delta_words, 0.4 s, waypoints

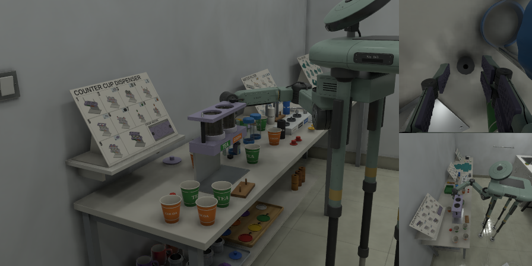R 116 641 1784, 0 100 0, 93 0 37, 48. Base. Camera 682, -1 29 96, 100 4 0

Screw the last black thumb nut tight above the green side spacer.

R right 1 down 19 tipaway 0 B500500500
